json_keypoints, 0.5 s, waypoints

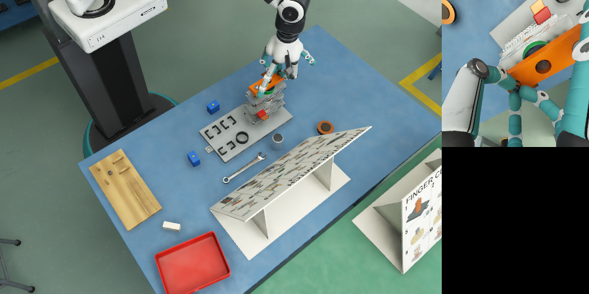R 616 295 196, 0 0 -100, -99 10 0, 9, tips 0 -13 132, 107 -35 134, 8 10 132, -8 10 132, -107 -35 134. Base. Camera 1035 -326 1025, -36 33 -87, 67 74 0
{"arm": {"points": [615.9, 295.8, 315.7, 630.7, 293.7, 195.7, 601.5, 296.8, 195.6], "thumb": [0.0, -12.8, 132.4], "index": [107.2, -34.7, 134.1], "middle": [7.9, 10.2, 132.2], "ring": [-7.7, 9.8, 131.9], "little": [-107.1, -35.2, 134.0]}, "base": [0.0, 0.0, 0.000]}

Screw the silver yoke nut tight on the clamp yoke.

{"arm": {"points": [616.0, 294.8, 315.7, 621.5, 282.8, 195.8, 610.9, 306.5, 195.7], "thumb": [0.0, -10.7, 130.9], "index": [102.2, -33.2, 137.7], "middle": [6.8, 10.1, 131.9], "ring": [-6.7, 8.4, 130.7], "little": [-103.1, -33.2, 137.0]}, "base": [0.2, 0.1, 0.000]}
